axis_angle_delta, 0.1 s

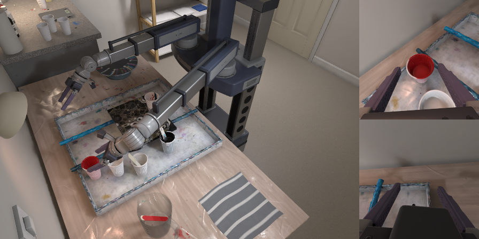R 848 -94 134, 76 8 -64, -5 -98 -18, 80. L 836 314 132, 58 -48 -65, -64 -77 0, 80. Camera 870 976 957, -39 -58 -72, -83 56 0

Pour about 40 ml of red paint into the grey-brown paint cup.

right position: 0.0 0.0 0.0
left position: 0.3 -0.3 -1.8; rotation: 0.62 0.78 0.00 5.5
